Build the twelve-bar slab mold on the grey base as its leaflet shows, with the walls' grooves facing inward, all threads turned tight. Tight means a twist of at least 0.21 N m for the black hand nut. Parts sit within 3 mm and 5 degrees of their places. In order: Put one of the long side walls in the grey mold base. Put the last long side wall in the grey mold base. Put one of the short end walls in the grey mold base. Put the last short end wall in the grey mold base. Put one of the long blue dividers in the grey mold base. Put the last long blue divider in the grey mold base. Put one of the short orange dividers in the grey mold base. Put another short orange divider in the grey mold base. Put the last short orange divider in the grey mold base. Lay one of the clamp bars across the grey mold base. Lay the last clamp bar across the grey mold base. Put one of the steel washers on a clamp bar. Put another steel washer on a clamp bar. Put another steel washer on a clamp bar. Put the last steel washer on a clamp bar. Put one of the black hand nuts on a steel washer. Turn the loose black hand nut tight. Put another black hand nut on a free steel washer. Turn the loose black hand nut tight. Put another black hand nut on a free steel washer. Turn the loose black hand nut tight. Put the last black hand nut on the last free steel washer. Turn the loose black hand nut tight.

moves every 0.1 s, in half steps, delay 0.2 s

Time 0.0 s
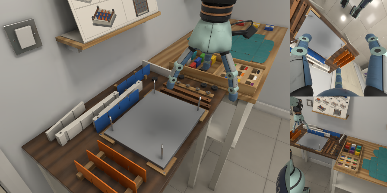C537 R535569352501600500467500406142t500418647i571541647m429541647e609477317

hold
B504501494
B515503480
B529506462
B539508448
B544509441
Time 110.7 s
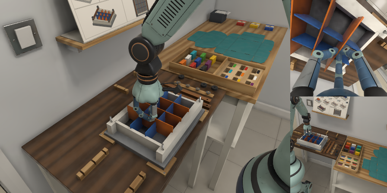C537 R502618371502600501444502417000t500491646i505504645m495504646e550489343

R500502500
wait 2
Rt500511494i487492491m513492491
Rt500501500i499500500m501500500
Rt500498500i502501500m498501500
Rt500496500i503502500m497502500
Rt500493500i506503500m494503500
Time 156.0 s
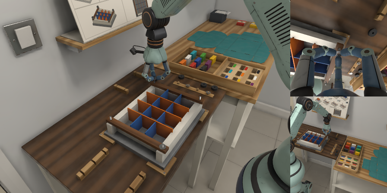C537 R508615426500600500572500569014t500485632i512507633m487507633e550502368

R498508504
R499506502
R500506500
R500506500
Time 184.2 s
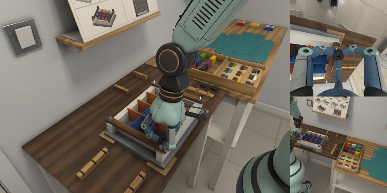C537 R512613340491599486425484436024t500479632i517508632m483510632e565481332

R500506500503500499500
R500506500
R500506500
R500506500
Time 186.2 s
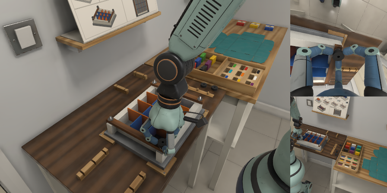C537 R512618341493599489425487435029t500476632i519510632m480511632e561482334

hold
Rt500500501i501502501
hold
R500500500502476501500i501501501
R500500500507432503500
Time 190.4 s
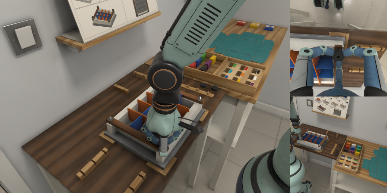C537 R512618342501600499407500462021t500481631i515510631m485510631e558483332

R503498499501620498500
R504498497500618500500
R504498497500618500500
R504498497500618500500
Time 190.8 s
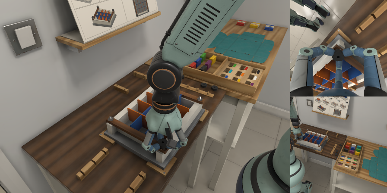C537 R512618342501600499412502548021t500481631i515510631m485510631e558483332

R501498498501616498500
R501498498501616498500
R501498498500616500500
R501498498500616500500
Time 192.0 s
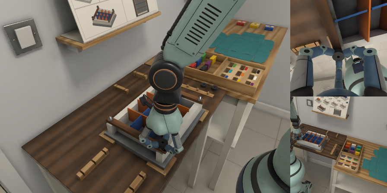C537 R512618341501600499599500513021t500481631i516510631m485510631e559483332

Rt500512493i484488488m515489489
Rm514489489
hold
R498498499
hold
Rt500513491i483488485m516489487
Rt500515490i481487483m518488485
Rt500517488i479486480m520486482
Rt500509495i488492492m511492493
Rt500500501i500500501m501500500
Rt500498500i502501500m498501500
Rt500496500i503502500m497502500
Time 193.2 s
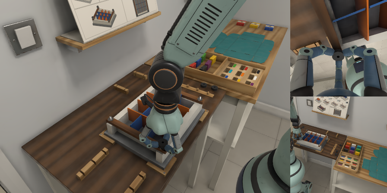C537 R512618341501600499599499511021t500480632i516510631m485509632e559483332

R500500500t500493500i505502499m494503499
Rt500494500i506502500m493503500
Rt500497500m495502500
Ri502501500
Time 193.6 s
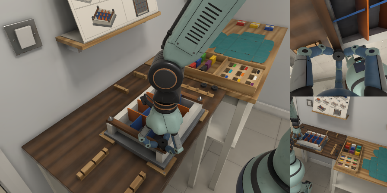C537 R512618341501600499599499511030t500476632i519512632m482512632e559483332

R500500500500474500500t500501500
R500500500500426500500
R500500500499394502500
R500500500499384502500
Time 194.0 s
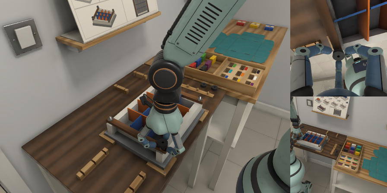C537 R512618341501600499598499519038t500473632i523514632m477514632e559483332

R500500500502382501500
R500500500502384501500
R500500500500382500500
R500500500500382500500
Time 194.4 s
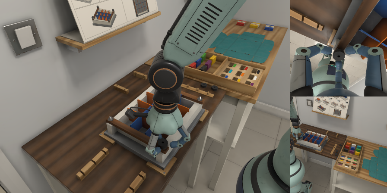C537 R512618341501600499551500586038t500473632i523514632m477514632e559483332

R500500500500382500500
R500500500500384500500
R500500500500384500500
R500500500500384500500
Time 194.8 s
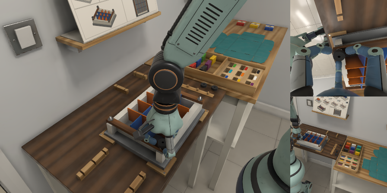C537 R512618341501600500465501594038t500473632i523514632m477514632e559483332

R500500500500382500500
R500500500500382500500
R500500500500384500500
R500500500501382498500
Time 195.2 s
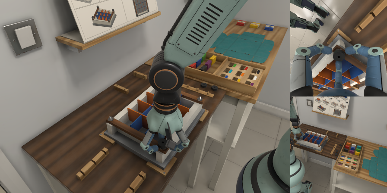C537 R512618341501600500405501532038t500473632i523514632m477514632e559483332

R500500500501384498500
R500500500500384500500
R500500500500386500500
R500500500502382501500
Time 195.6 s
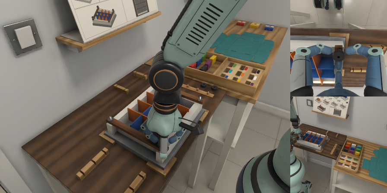C537 R512618341501600500416501446038t500473632i523514632m477514632e559483332

R500500500502382501500
R500500500501384498500
R500500500501382498500
R500500500501382498500
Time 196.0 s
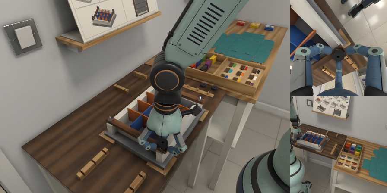C537 R512618341500600501488501401038t500473632i523514632m477514632e559483332

R500500500501384498500
R500500500501384498500
R500500500500410500500
R500500500500458500500
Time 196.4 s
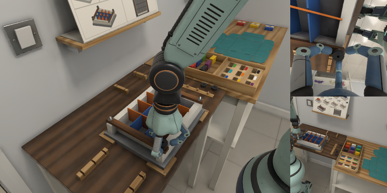C537 R512618341501600501570500428038t500473632i523514632m477514632e559483332

hold
hold
hold
hold
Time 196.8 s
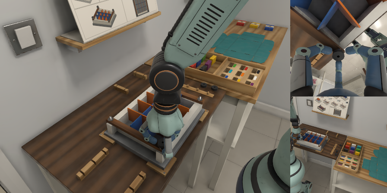C537 R512618341501600501593500463038t500473632i523514632m477514632e559483332

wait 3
Rt500505500i496498500m504498500
hold
Ri496498500m504498500
Rt500503500i496497500m504497500
Rt500498500i496497500m504497500
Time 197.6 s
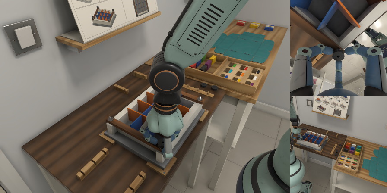C537 R512618341501600501593500462032t500477632i521513632m479512632e559483332

hold
Rt500499500i500499500m501500500
R500502500t500508496i491495494m509495494
Rt500516492i482490486m518490486
Rt500520488i476487479m524487479
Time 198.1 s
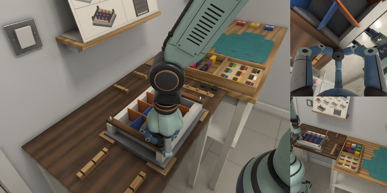C537 R512618341501600501593500462027t500476632i518510633m482510633e559483332

R500500500500526500500t500516490i479488482m521488482
R501498498499572502500t500511493i483491488m517491488
R501498498499606502500t500511493m517489487
R500498500500616500500t500514491i480491485m519488485
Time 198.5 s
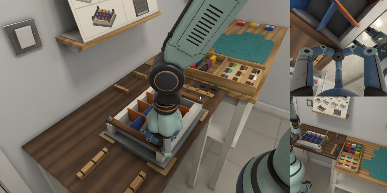C537 R512618342501600501589500455022t500480631i517508631m484510631e559483332

R500498500500616500500t500516490i478490483m521487483
R500498500501618503500t500517489i477490482m522486481
R500498500501616503500
R502498501499618502500t500516489
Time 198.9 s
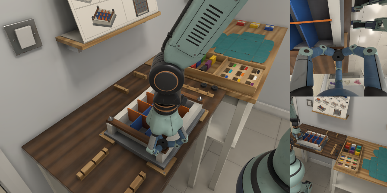C537 R512618341501600501526501403022t500480631i517508631m484510631e559483332

R502498501499618502500
R501498498499618502500
R503498499499618502500
R502498501499616502500
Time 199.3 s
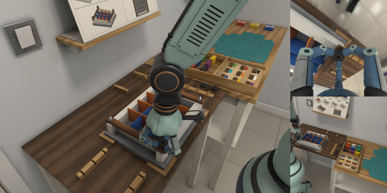C537 R512618341500600502442501419022t500481631i516508631m484510631e559483332

R502498501499618502500
R503498499499618502500
R503498499499618502500
R503498499499616502500
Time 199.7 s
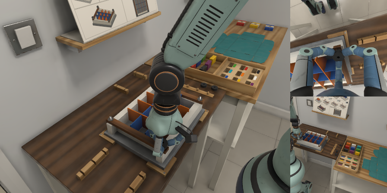C537 R512618341500600501400501494022t500481631i516509631m484510631e559483332

R503498499499618502500
R503498499499616502500i477490482m522486480
R503498499499618502500
R503498499499618502500
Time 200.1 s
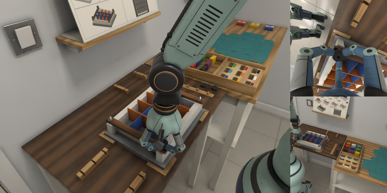C537 R512618341501600501432500574022t500481631i516509631m484510631e558483332

R503498499500618500500
R503498499502618501500
R503498499501616503500
R503498499501616503500
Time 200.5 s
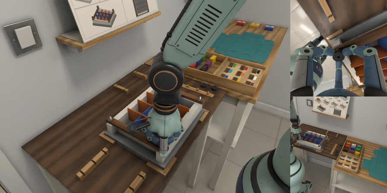C537 R512619342501600500516499599022t500481631i516509631m484510631e558483332

R503498499499618502500i476491482
R501498498499618502500
R501498498502592501500
R501498498502544501500
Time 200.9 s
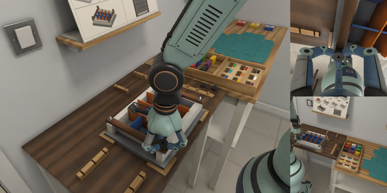C537 R512619342501600501586499551022t500481631i516509631m484510631e558483332

hold
R501498498500500500500
hold
hold
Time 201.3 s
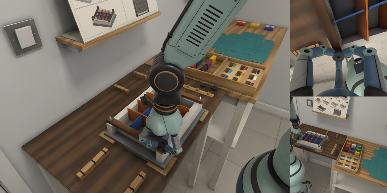C537 R512619342500600501599500511022t500481631i516509631m484510631e558483332

Rt500508495i486495492m513492491
Rt500499500i499500500m501500500
Rt500498500i501501500m499501500
Rt500496500i503502500m497502500
R501500498t500495501i504503500m495503500
Rt500494501i505503500m494503500
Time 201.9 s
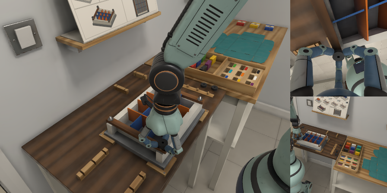C537 R512618342501600501599499511025t500479632i518510632m483511632e559483332

Rt500497501i504503500m496502501
Ri502501500
R500500500500474500500
R500500500500426500500
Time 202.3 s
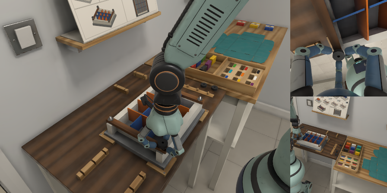C537 R512618341500600501599499511037t500473632i522513632m478514632e559483332

R500500500501394498500m500499500
R500500500501386498500
R500500500499382497500
R500500500499382497500
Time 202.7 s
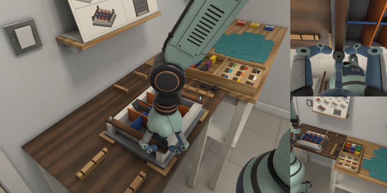C537 R512618341500600501583499555037t500473632i523513632m477514633e559483332

R500500500501384498500
R500500500500384500500
R500500500498382499500
R500500500499382497500
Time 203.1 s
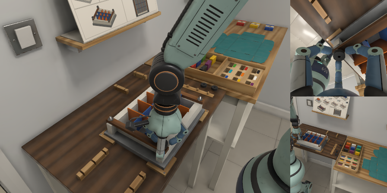C537 R512618341501600501510499600037t500473632i523513632m477513633e559483332

R500500500501384498500
R500500500501382498500
R500500500501384498500
R500500500501384498500
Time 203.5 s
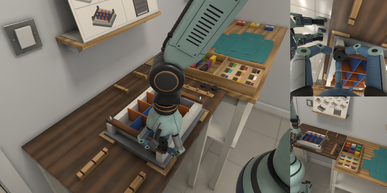C537 R512618341501600501428500570037t500473632i523513632m477513633e559483332

R500500500499382497500
R500500500499382497500
R499500502500384500500
R500500500500382500500
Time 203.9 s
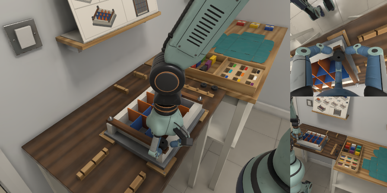C537 R512618341501600501401501488037t500473632i523513632m477513633e559483332

R500500500501382498500
R500500500501382498500
R500500500501384498500
R500500500501384498500
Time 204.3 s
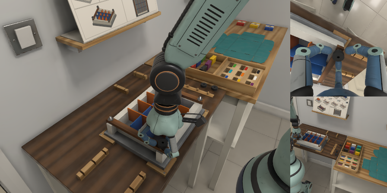C537 R512618341500600501447501415037t500473632i523513632m477513633e559483332

R500500500501382498500
R500500500501384498500
R500500500501384498500
R500500500501382498500
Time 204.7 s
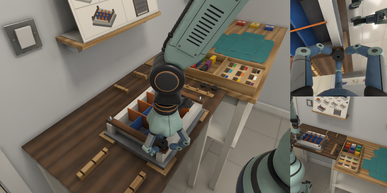C537 R512618341500600501532501405037t500473632i523513632m477513633e559483332

R500500500500408500500
R500500500500456500500
hold
hold
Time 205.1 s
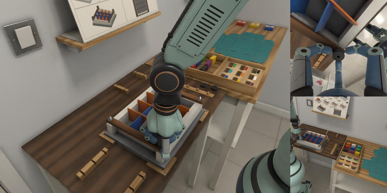C537 R512618341500600501591500458037t500473632i523513632m477513633e559483332

Rt500505500i496498500m504498500
hold
Rm504498500
Rt500503500i496498500m504498500
